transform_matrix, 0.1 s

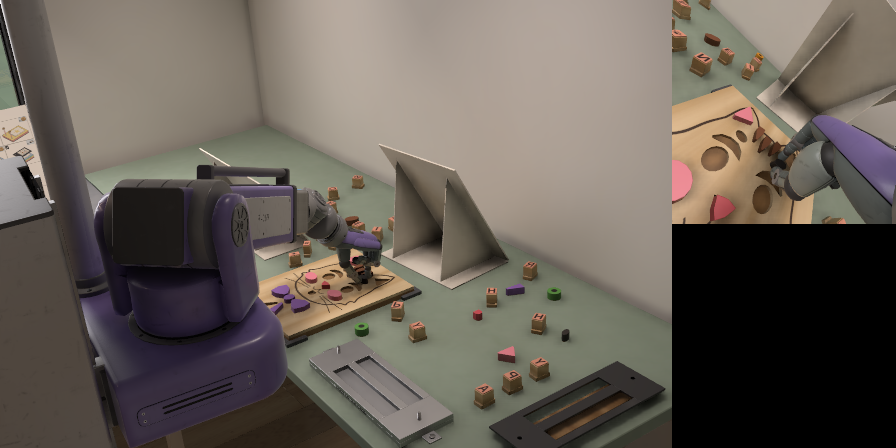R 511 412 34, 6 -1 -100, 99 15 6, 0, tips 16 37 122, 16 63 122, 7 33 70, -8 29 65, -17 31 57. Base. Camera -182 -1002 883, 38 83 -42, 89 -45 -9
matrix: -0.146 0.987 0.061 0.511 0.989 0.147 -0.015 0.412 -0.024 0.059 -0.998 0.034; gripper: 0.000; thumb: 0.016 0.037 0.122; index: 0.016 0.063 0.122; middle: 0.007 0.033 0.070; ring: -0.008 0.029 0.065; little: -0.017 0.031 0.057
base: 0.000 0.000 0.000

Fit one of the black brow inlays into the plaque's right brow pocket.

matrix: -0.146 0.987 0.061 0.511 0.989 0.147 -0.015 0.411 -0.023 0.058 -0.998 0.040; thumb: 0.016 0.034 0.122; index: 0.016 0.066 0.122; middle: 0.007 0.032 0.070; ring: -0.008 0.029 0.064; little: -0.016 0.031 0.058
